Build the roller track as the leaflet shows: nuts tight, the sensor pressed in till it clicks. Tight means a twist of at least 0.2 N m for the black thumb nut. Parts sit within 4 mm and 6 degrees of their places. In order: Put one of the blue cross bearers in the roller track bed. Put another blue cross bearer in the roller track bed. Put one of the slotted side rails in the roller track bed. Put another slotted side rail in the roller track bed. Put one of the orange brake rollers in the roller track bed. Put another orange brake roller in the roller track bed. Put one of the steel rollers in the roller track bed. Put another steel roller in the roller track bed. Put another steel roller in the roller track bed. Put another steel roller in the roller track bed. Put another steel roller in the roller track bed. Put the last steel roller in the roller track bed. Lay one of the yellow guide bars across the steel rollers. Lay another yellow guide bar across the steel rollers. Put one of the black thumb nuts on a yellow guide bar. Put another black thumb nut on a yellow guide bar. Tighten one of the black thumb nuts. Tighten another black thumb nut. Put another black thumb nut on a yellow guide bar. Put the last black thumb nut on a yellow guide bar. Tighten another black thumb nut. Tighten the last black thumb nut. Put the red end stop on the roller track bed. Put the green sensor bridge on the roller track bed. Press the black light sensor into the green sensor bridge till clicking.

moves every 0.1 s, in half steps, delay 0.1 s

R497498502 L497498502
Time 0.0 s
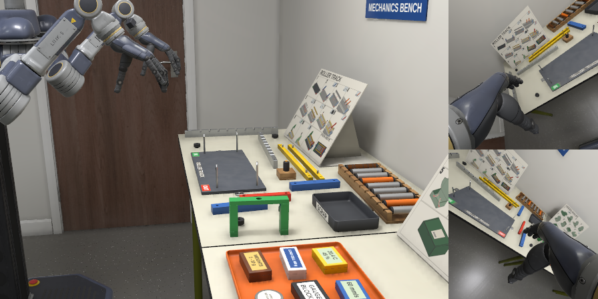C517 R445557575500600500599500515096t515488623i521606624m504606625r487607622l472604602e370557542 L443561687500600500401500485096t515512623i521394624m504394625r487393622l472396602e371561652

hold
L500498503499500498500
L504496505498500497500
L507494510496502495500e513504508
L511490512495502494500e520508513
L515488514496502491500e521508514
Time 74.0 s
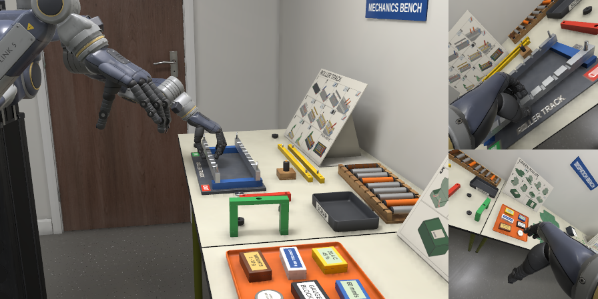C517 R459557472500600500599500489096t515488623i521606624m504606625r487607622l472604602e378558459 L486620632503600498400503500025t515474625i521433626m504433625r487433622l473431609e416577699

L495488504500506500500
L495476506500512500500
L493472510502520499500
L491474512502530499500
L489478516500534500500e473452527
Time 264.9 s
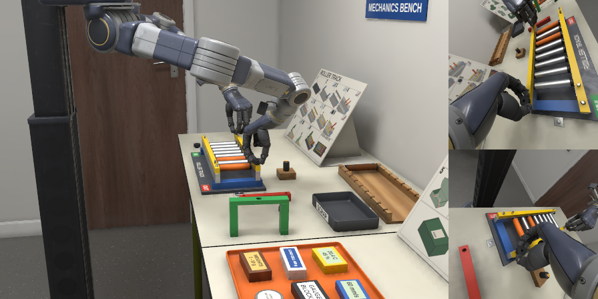C517 R521611592499600499430500571017t513529624i523560624m506562625r490541563l479539557e493535524 L508611679500600500445500583016t519469624i523438625m506438625r490460563l479461557e437527739

R500498500502532499500t504522493i498490497m500486494r500500497l501501498 L498498497500534500500t497476491i499513495m500512495
R500498500500520500500t505525491i498489496m499484493l501501498 L498498497499522498500t496473489i498513495m500513494r500500497l500500498
R500498500t507528489i498489496m499483492r500500497l500500498 Lt496472488m500514494l500500498
Rl500500498 Lt495472488r500499497l500500498
Rt508528489r500501497l500500498 Ll500499498
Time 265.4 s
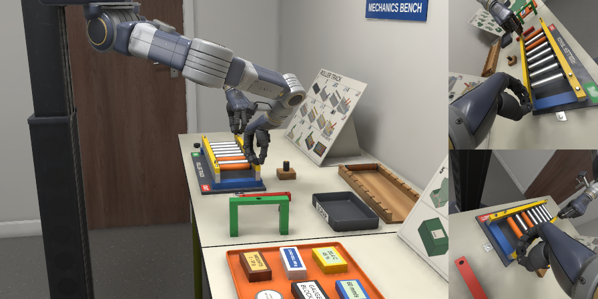C517 R521611592499600499441500581016t512530624i524558624m506563626r490540560l479540554e491536520 L508611679500600500459501591014t520468624i523440625m505438625r490460559l479461553e437532738

Rt508528489m499482492l500501498
Lt494472488r500499498l500499499
Rt508528489i497489496r500501498l500501499
Lt493472488l500499499
R500498500500502497500 L498498497500502500500t492472488r499499499
R500498500500514497500 L498498497500514500500e516498495
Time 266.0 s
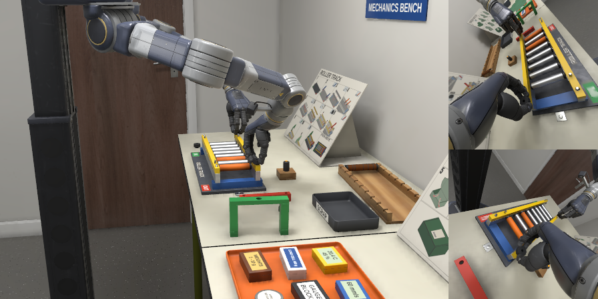C517 R521611592500600500442500581016t512530624i524559625m506563626r490542557l478541552e490536520 L508611679500600499459501591014t520468624i523440625m505438625r490458556l478459551e437532738

R500498500500526500500t509528489r499501499l500501499e488496484 L499498496501526502500
R500498500500530500500 L499498496503530500500t492473488r500499500
R500498500500530500500 L499498496500532500500
R499498498500530500500 L499498496500532500500t491472488
R499498498500532500500t511528488e486492481 L499498496500532500500
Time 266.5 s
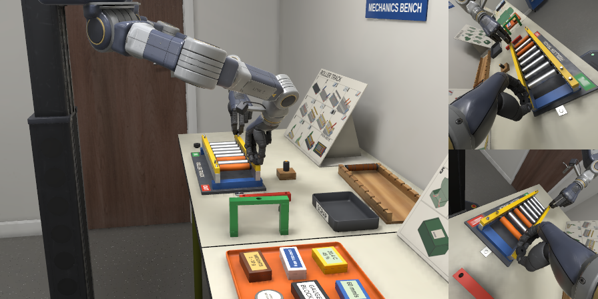C517 R521611592499600500465500594015t511530624i524559625m506562626r490543556l478542551e486535514 L508611679500600500484500599014t519469624i523440625m505438625r490457556l478459551e442534736

R500498500502532499500 L499498496500532500500t490472488
R500498500502530499500 L499498496500530500500
R499498498500518500500 L499498496500520500500
R499498498499506498500 Lt488472488
Rt513528489i497488495m500482491
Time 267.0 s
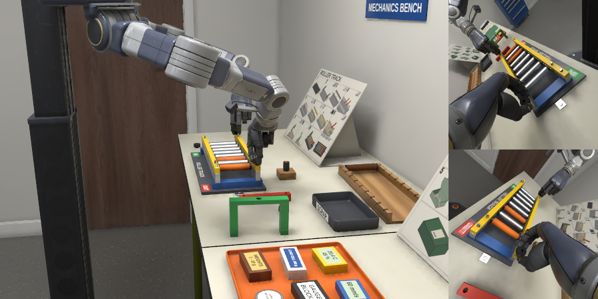C517 R521611592499600500484500599015t511530623i524559625m506562626r490543556l478542551e483534511 L508611679499600500504501600015t519469624i523440625m505438625r490457556l478459551e446535734

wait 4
R498498494
hold
Rt513528489 Lt497472488m501513494
hold
hold
R498498494500514500500 L496498495502516499500
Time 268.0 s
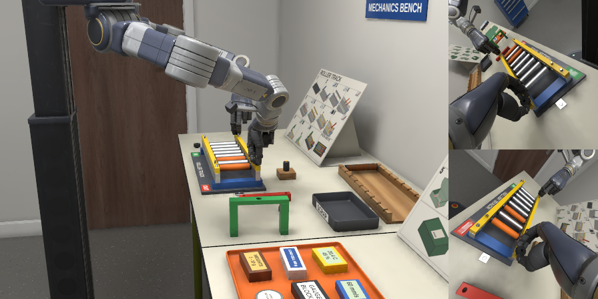C517 R521611592500600500484500599016t513530623i525559625m508563626r490543556l478542551e483534510 L508611679500600499504501600015t511470624i523440625m506438625r490457556l478459551e447535734

R498498494500526500500t514528488m497481490e492486489 L496498495502530499500t498471488m500512495e531496485
R498498494500530500500 L496498495500534500500
R499498496500532500500 L496498495501536502500
R499498496500532500500 L495498494503536500500
R499498496499528498500 L495498494502534499500
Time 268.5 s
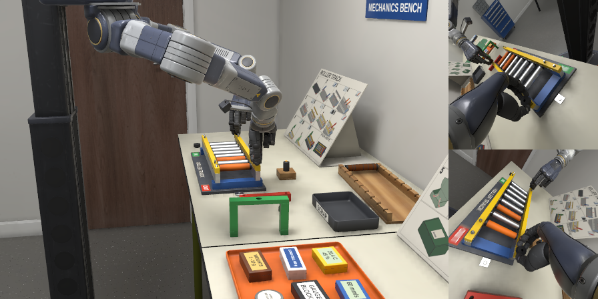C517 R521611592499600500507500600015t515531623i525559625m504562625r490543556l478542551e480530507 L508611679500600500530500595015t513470624i523439625m505440625r490457556l478459551e454535730

R499498496499518498500 L494498495500522500500
Rt511527489i496486494m501482491
R499498496500504500500
hold
hold
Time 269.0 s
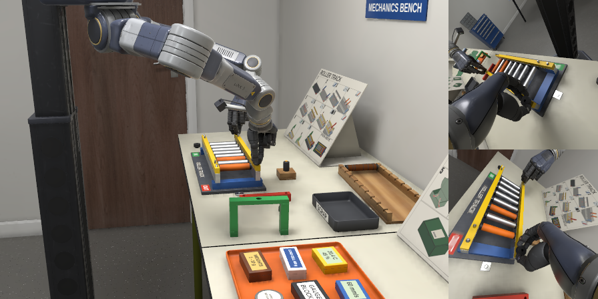C517 R521611592499600500517500599015t515531623i524559625m505562625r490543556l478542551e480528507 L508611679500600499541501591016t515470624i523439625m505440625r490457556l478459551e456536729

R499498496499514498500e507476502 Lt495470487i498514494
R499498496499526498500
R499498496500530500500
R501498494500528500500
R504498492499518498500t499520492i497489496m500480490
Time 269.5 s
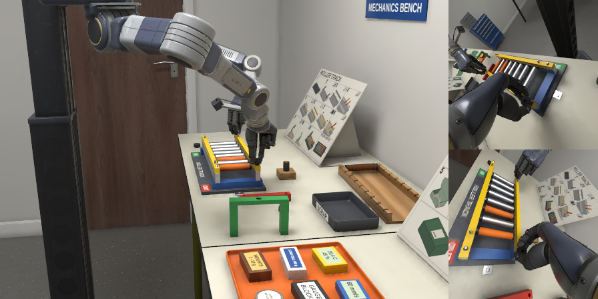C517 R520611593499600500533500594003t527541621i523556624m505562625r490543556l478542551e482520508 L508611679500600499541501591015t515470624i523439625m505440625r490457556l478459551e456536729

Rt491513495i498490496m500483493
Rm499483493 L494498495
R501498484i499489496
hold
hold
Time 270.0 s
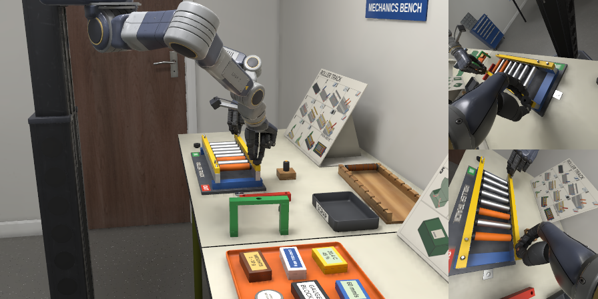C517 R521611594499600500537500593000t528549618i524556624m507560626r490543556l478542551e483519509 L509611679500600499541501591015t515470624i524439625m505440625r490457556l478459551e456536729

hold
Rt492506497i498491496m499486493r500500501l500500501 Lt496485495i499508498m501505498
Rt490494502i499500499m499495496r500499504l501499504 Lt499500500i500501500m500501500
Rt488480506i500509501m499505499r500498508l501498506 Lt500501500i500498500m500498500
Rt487475507i501512502m500509500r500499506 Lt499502500i500497500m500497500
Rt488470507i500510501m500509500 Lt499502499i500495500m500496499
Rt486469506r500500502l500500502 Lt500503499i500494500m500493500r500501502l500501501
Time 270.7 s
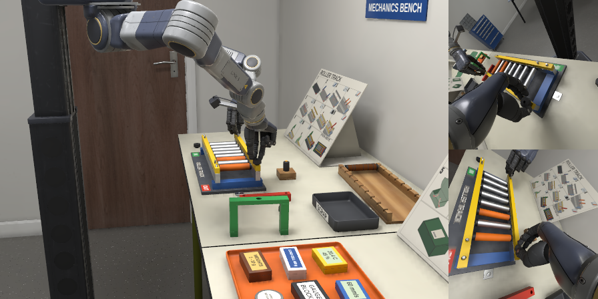C517 R520610592499600500538500593020t522533623i524567626m507568625r490541563l479540557e483518509 L507611678500600499542501591023t515475625i524436625m505437625r490457556l478459551e456536728

Rt487481502m500502500r500500502 Li500496500m501494500r500502504l501503503
Rt497499500i500501500l500500502 Lt500501500r500501503l501502505
Rt501506499m500499500r500500502 Lm501495501r500501506
Rt504508499r500499501 Lt500499500i500499500m501495501
Rl501499501 Lt500499500m501495501r500501505l500500502
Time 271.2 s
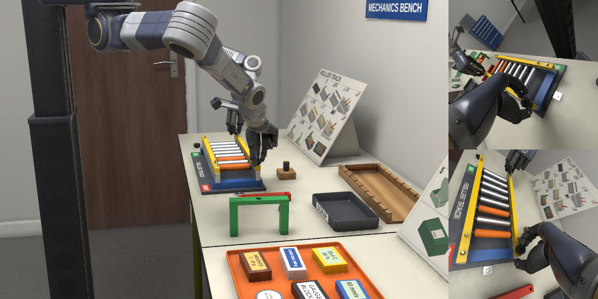C517 R521611592499600500538501593032t514522624i524569625m506570625r490541566l478540559e483518508 L508611678500600500542501591030t515477624i524432625m506431625r490459563l479461556e456536728

Rt501502500 Lr500500502l500500502
Lm500498501r500500502
Ll500500502
hold
R498500504 L498500504m499501500
hold
Lm499502500
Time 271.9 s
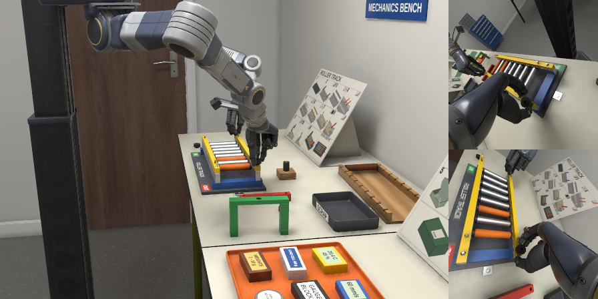C517 R521611592499600500538500593030t515524624i523568625m506569625r490540566l479539560e483518509 L508611679500600500542500591031t515476624i524431625m506428626r490460566l478461559e456536729

Lm500502500
hold
Ri500502500 Lm500502499
Lm500502499
hold
Ri501503501
hold
Lm500499500
Ri501504501
R497498502500498500500
R498486501500484500500
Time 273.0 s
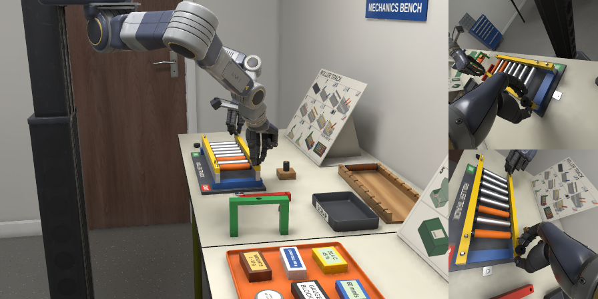C517 R521611592499600500537501593030t515524624i524568625m506569625r490540566l479539560e483519509 L508611679500600500542500591030t515476624i524431625m506431625r490459566l478461559e456536729

R500478503500466500500
R498484501500444500500i500501500e494556499
R498494501500428500500i499498499e514554519
R498498501500420500500 Le506492498
R500498500500418500500
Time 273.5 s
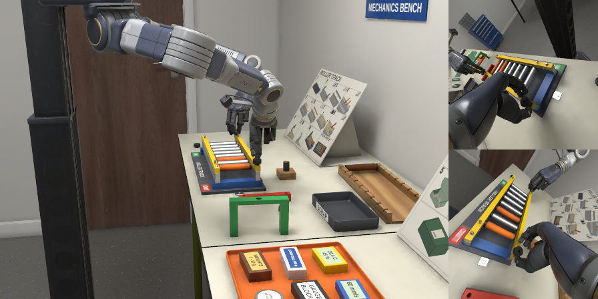C517 R521608592500600499483500598031t515524624i524570625m506569625r490540566l479539560e484531511 L508611679500600500542500591030t515476624i524431625m506431625r490459566l478461559e456535729

R500498500500418500500e547518557
R497500500500418500500
R497500500500418500500e548502569 L497498500
R497500500500422500500
R497498500500438500500e538490561
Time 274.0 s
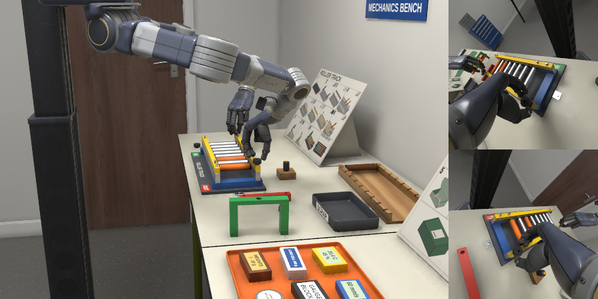C517 R522608593500600500418500558031t515524624i523570625m506569625r490540566l479539560e496534527 L508611679500600500542500591030t515476624i524431625m506430625r490459566l478461559e456534729

R497500500497456500500
R499502498499478498500
R498508497500494500500
R498514497
R497516500
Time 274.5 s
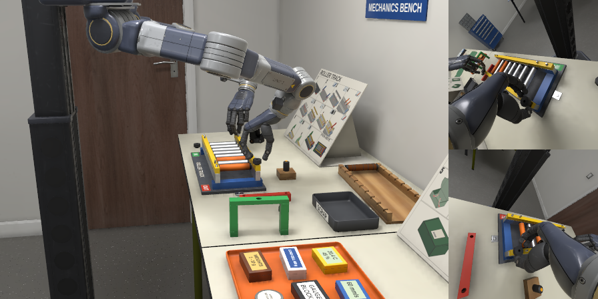C517 R521610592499600500408500540031t515524624i523570625m506569625r490540566l479539560e499534533 L508611679500600500542500591030t515476624i524431625m506430625r490459566l478461559e456534729

R497510500
hold
hold
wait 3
R500498497
hold
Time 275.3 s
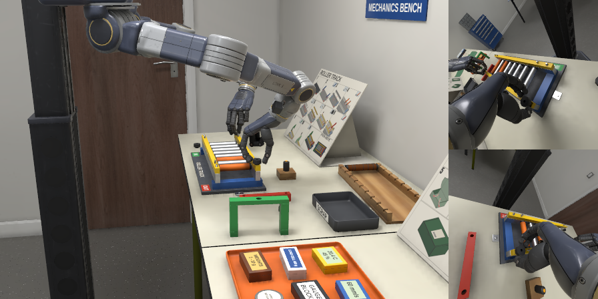C517 R522611592500600500408500540031t515524624i523570625m506569625r490540566l479539560e499534533 L508611679500600500542500591030t515476624i524431625m506430625r490459566l478461559e456534729

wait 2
R496500501t500504500i500496500m500495500
hold
Rt500504500i500496500m500495500
R498500501500502500500t500504500i500496500m500495500
R498498501500514500500t500499500i500496500m500495500
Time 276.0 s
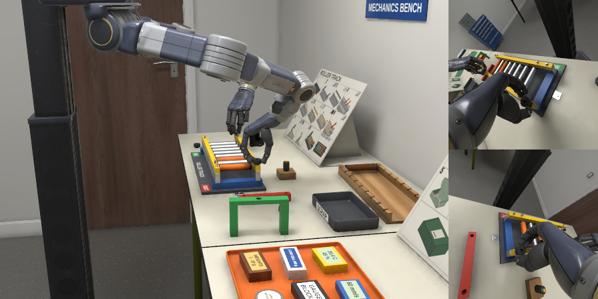C517 R521611592500600500408500540023t515527624i523565625m506564625r490540566l479539560e499535533 L508611679500600500542500591030t515476624i524431625m506430625r490459566l478461559e456534729

R497498500500526500500i500496500m500495500
R498500497500532500500t500502500i500501500m500499500
R499500498500534500500t501514497i499496498m499494497r500500499l500500499e485500474
R500500500500534500500t502525492i499490496m499489494r500500497l500500497
R499498498500534500500t503531488i498486495m499484492l501500497
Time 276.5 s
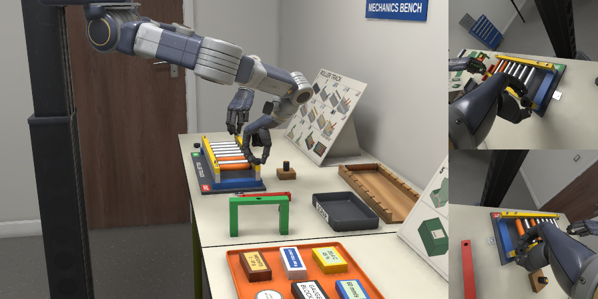C517 R521611593499600499422500563019t515529624i523563625m506563626r490540565l479539559e495535526 L508611679500600500542500591030t515476624i524431625m506430625r490459566l478461559e456534729

R497498500502534499500r500500497
R497498500500532497500t505528489i497486496r500500497l501501497e484498475
R498496501500520500500
Rt508528489m499484493r500500497
Rt509529488r500501497l500500498
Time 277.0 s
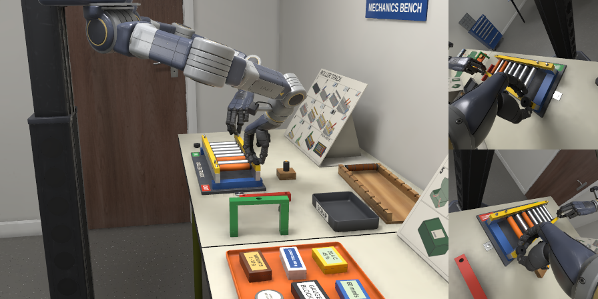C517 R521611592499600500440500580016t511531624i524560625m506562625r490540561l479540555e491535521 L508611678500600500542500591030t515476624i524431625m506430625r490459566l478461559e456534729

hold
Rt510529488i497487495r500501497l500500498
hold
hold
R500498503500516497500t511529489r500501499l500501499
R500498503499532498500
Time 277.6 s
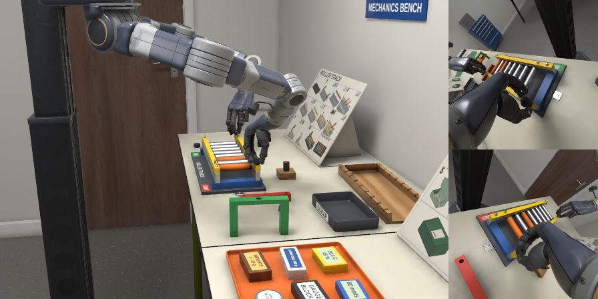C517 R521611592499600500441500581015t511531624i524561625m505561625r490541557l479540552e490536519 L508611679500600500542500591030t515476624i524431625m506430625r490459566l478461559e457534729

R500498500499538498500
R500498500500540500500t512529488i497486494m500486493r500501499l500501499e477496472
R499498498500538500500
R499498498500536497500t514529488
R499498498500524497500
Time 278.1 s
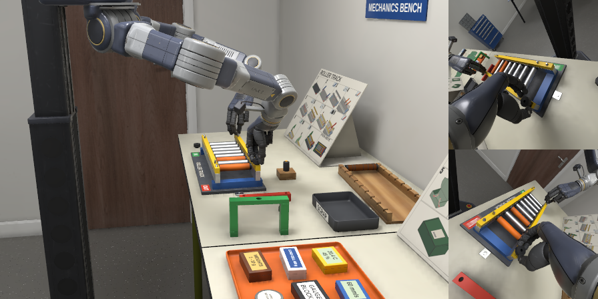C517 R521611593499600499473500596014t508531623i523560625m505561625r490542556l478542551e484535512 L508611679500600500542500591030t515476624i524431625m506430625r490459566l478461559e456534729

R497498500500508500500t516529488
Re504494502
hold
Rt517529488i498484494m501488495
hold
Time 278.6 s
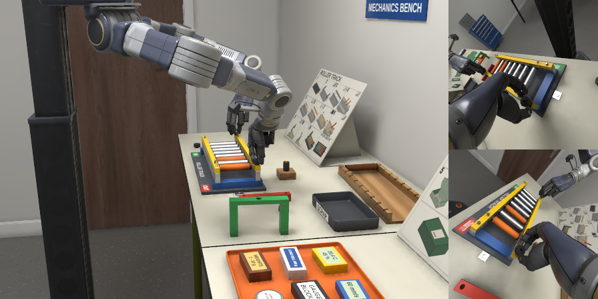C517 R522611593500600500479500598014t509532623i524561625m505560624r490543556l478542550e484534512 L508611679500600500542500591030t515476624i524431625m506430625r490460566l478461559e456534729

hold
Rt517529487
R493498498t513522492i496488496m499491496
Rt505508499i498496499m500497499
Rt500499500i500501500m500501500
Rt500498500i501502500m500502500
Rt501497500i501503500m500503500
Rt502496500i500504500m500503500
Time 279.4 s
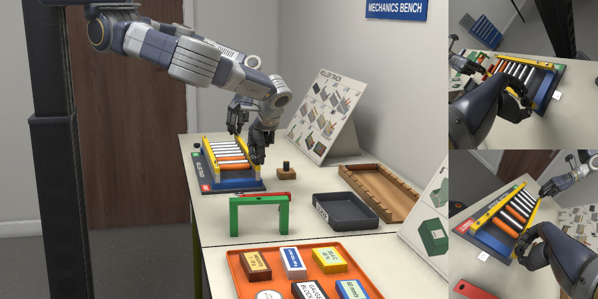C517 R522611593500600500479500598019t509529624i525563625m506562625r490543556l478542550e484534512 L508611679500600500542500591030t515476624i524431625m506430625r490459566l478461559e456534729

Rt504494500i499506500m500507499r500500503l500499504
Rt505495500i499504500m500507499r500499503l500499503
Rt504498500i499502500m500504500r500498507l501498506
Rt502500501r500499504l500499502
Rl501498503
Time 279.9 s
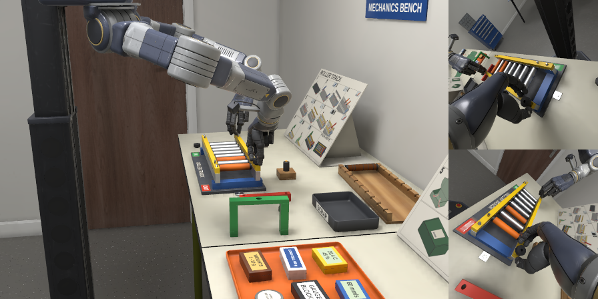C517 R521611592500600500479500598031t514523624i524569625m506570625r490541561l478540555e484534512 L508611679500600500542500591030t515476624i524431625m506430625r490459566l478461559e457534729

Rr500500502l501499503
Ri499501500
Rt501500500r500500502
Rr500500502l500500501
R497496500t501496500i500504500m500504500 L497496500t500505500i500494500m500495500
R499480496t500493500i500507500m500507500 L498486501500496500500t500507500i500493500m500493500
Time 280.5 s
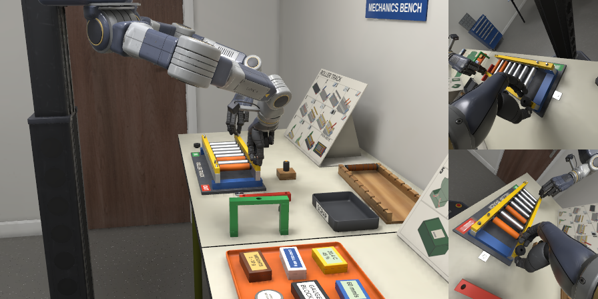C517 R521611592500600500479500598031t515524625i523570625m506570625r490541565l479539559e484534512 L508611679500600500542500591030t515476624i524431625m506430625r490459566l478461559e456534729

R503464488500504500500r500499501 L500474500500492500500
R514460462500514500500e481478477 L501468502500482500500t500503500
R527466433500524500500e468474467 L501468504500474500500
R538482414500532500500e463486467 L502470506500470500500
R542498406500534500500e460500470 L504472505500468500500
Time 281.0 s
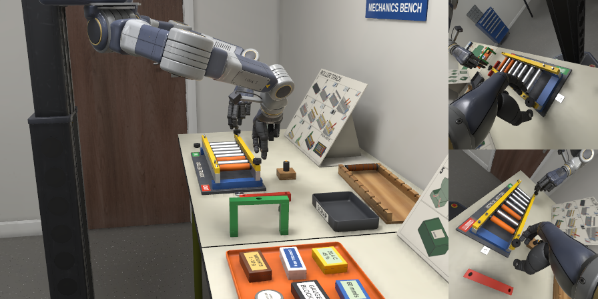C517 R526603582500600499493500600044t515517625i523576625m506577625r490540566l479539559e477528504 L509604679499600500527500596044t515483624i524424625m506424625r490459566l478461559e451531732

R541506405500534500500e460504473 L504474505500468500500
R540510406500534500500e467506479 L502476506500468500500
R539510411500532500500e475510486 L502476506500470500500
R535508419499530498500e480510490 L502478506500472500500
R525506439499522498500e488504494 L501484504500480500500
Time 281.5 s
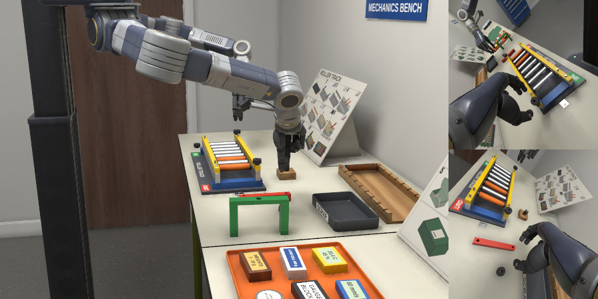C517 R538605556499600500525500597044t515517625i523576625m506577625r490540566l479539559e468530499 L510597681499600500497500600044t515483624i524424625m506424625r490459566l478461559e444526737

R516504461500514500500 L500490503499488498500
R507500482
R500498497
L497498500500500500500
hold
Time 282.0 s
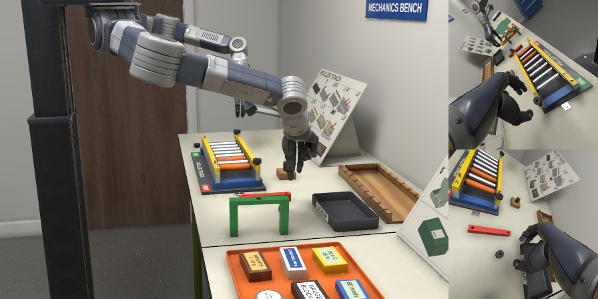C517 R542606549499600500534500594044t515517625i523576625m506577625r490540566l479539559e467531498 L510596681500600499489501599044t515483624i524424625m506424625r490459566l478461559e442526737

hold
hold
B496500504
B484502514
B469503527
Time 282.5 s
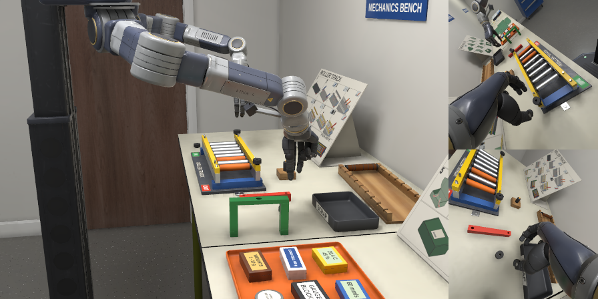C517 R541607551499600500532500595044t515517625i523576625m506577625r490540566l479539559e466531499 L507596683499600500487500599044t515483624i524424625m506424625r490459566l478461559e437525738

R487492502499502498500 B457503537
B451504542
B452504541
B460503535
B474502523
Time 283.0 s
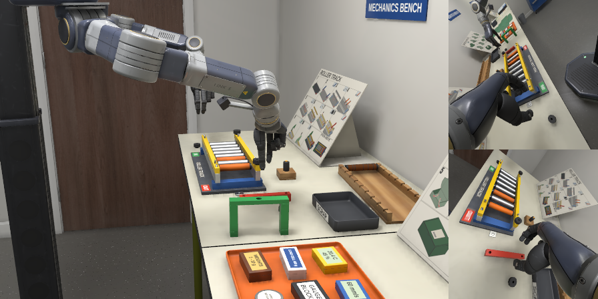C517 R521605569500600500518500598044t515517625i523576625m506577625r490540566l479539559e458531507 L468595695501600499472501596044t515483624i524424625m506424625r490459566l478461559e394525739

hold
L512504499
hold
L500500500
hold
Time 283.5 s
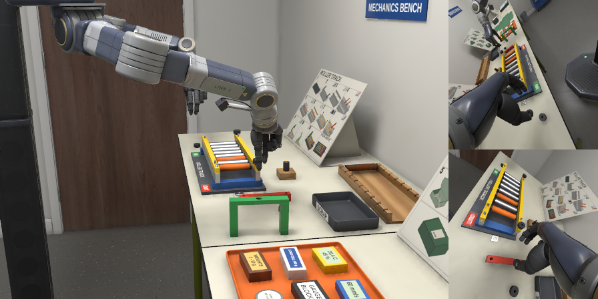C517 R523606571499600500517501599044t515517625i523577625m506577625r490540566l479539559e457531508 L468596695499600499471500596044t515483624i524424625m506424625r490459566l478461559e391526738

hold
hold
hold
hold
hold
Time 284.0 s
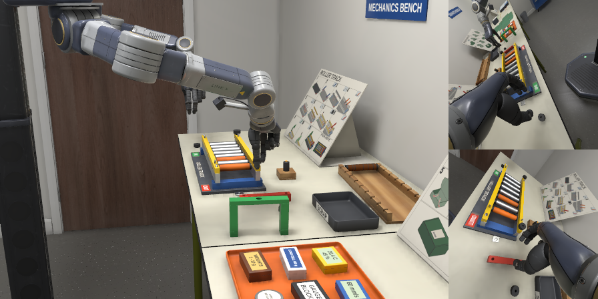C517 R522606571499600500517500599044t515517625i523577625m506577625r490540566l479539559e457531507 L467596695500600500471500596044t515483624i524424625m506424625r490459566l478461559e390526738

hold
Le496528498
Le491558494
Le490568490
Le492568486
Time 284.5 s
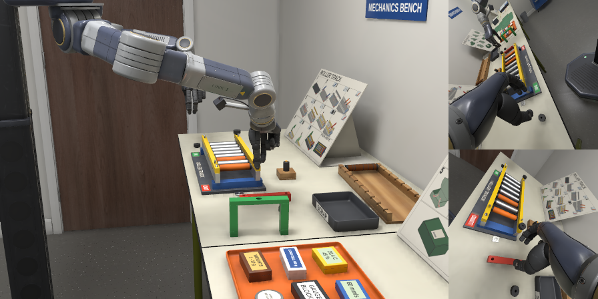C517 R521606570500600500517500599044t515517625i523577625m506577625r490540566l479539559e457531507 L467595695500600499471501596044t515483624i524424625m506424625r490459566l478461559e388536737

Le497566482
Le498558481
hold
hold
hold
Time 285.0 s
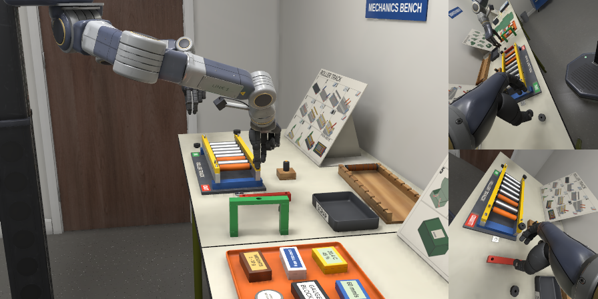C517 R521606570500600500517500599044t515517625i523577625m506577625r490540566l479539559e457531507 L467596695500600499471501596044t515483624i524424625m506424625r490459566l478461559e387547734

R504508489500504500500 L498504501500494500500
R513516478500510500500 L500510503500486500500
R523528463500514500500 L501516504500478500500
R530536450500518500500 L502522503500472500500
R537544443500522497500e502528509 L504524505502468499500
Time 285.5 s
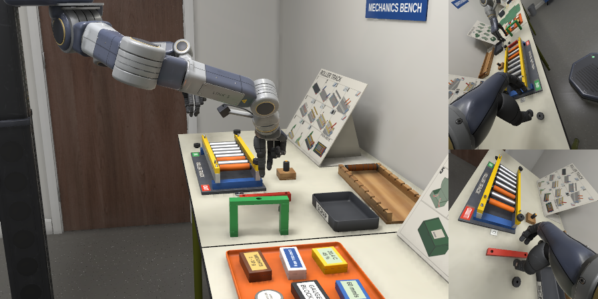C517 R527612563499600500527500596044t515517625i523577625m506577625r490540566l479539559e456536508 L467599696500600499456500590044t515483624i524424625m506424625r490459566l478461559e383549733

R539546441500524497500e504528512 L502526506502466499500
R534544445499522498500e505528514 L502526506500466500500
R528540454500518500500 L502526506499466498500
R519532471500512500500 L502526506500466500500
R508524487499506498500 L503526508500466500500
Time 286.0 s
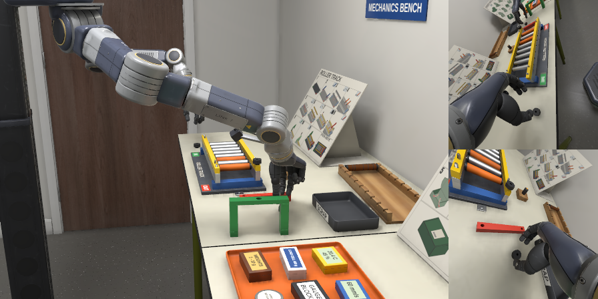C517 R536624550499600501544500590044t515517625i523577625m506577625r490540566l479539559e457543512 L469607698500600500429500570044t515483624i524424625m506424625r490459566l478461559e376554731

R502512496 L502528506502466499500
R499502498 L500528507502466499500
L502526506500466500500
L503526508500466500500
L502528506502466499500
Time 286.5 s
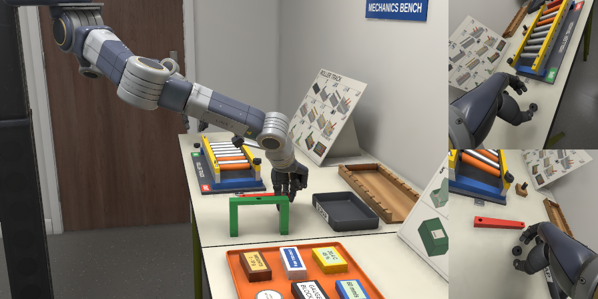C517 R536626549500600500545500589044t515517625i523577625m506577625r490540566l479539559e457544512 L470615700500600500410500543044t515483624i524424625m506424625r490459566l478461559e372559728

L502528506502464499500e490520487
L502526506500466500500
L502526506500466500500
L502524506502468499500
L502520503502472499500
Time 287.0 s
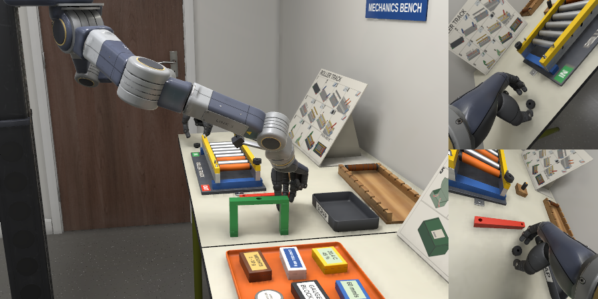C517 R536626549500600500545500589044t515517625i523577625m506577625r490540566l479539559e457544512 L471622702500600500401500512044t515483624i524424625m506424625r490459566l478461559e369567723

L502518503500478500500
L500514503500486500500
L498508501
hold
hold
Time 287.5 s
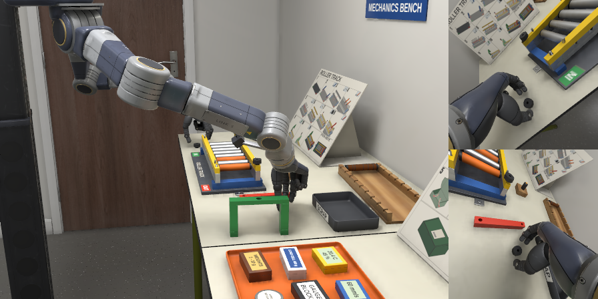C517 R536626549500600500545500589044t515517625i523577625m506577625r490540566l479539559e457544512 L472626702500600500400500501044t515483624i524424625m506424625r490459566l478461559e369571719

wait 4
R497498502
hold
hold
hold
R497508502t500507500i500496500m500495500 L498510504500496500500t500495500i500504500m500505500
R496518505 L496520505
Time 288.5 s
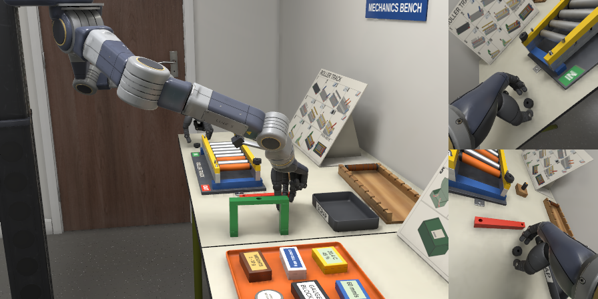C517 R536626549500600500545500589044t515517625i523576625m506577625r490540566l479539559e457545512 L472626702500600500400500500044t515483624i524424625m506424625r490459566l478461559e369572719

R496522505i500496500m500495500 L495522504t500495500i500504500
R498518501t500505500i500496500m500495500 L497520502499498498500t500496500i500504500m500505500
R498510501t500505500i500496500m500495500 L498512501t500497500i500504500
Ri500496500m500495500 Lt500497500i500504500m500505500
Rt500506499i500496500m500495500 Lt500497500i500504500m500505500
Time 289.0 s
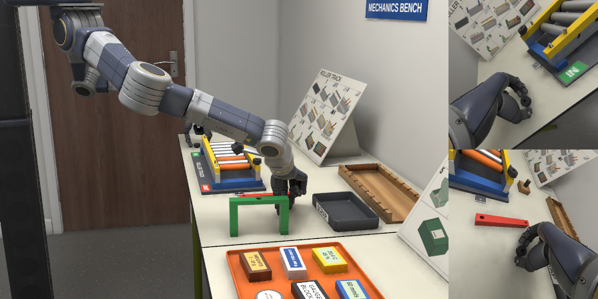C517 R536630550500600500545500589028t515525625i523570625m506568625r490540566l479539559e458547514 L472630703500600500400500498030t515477624i524431625m506432625r490459566l478461559e368573717

Rt500506499i500496500m500495500 Lt500496500i500504500m500505500
Rt500506500i500496500m500495500 Li500504500m500505500
Rt500499500i500496500m500499500 Lt500495500i500504500m500505500
Rt500499500i500496501m500501500 Lt500495500i500504500m500505500
Ri500496500 Lt500494500i500504500m500505500
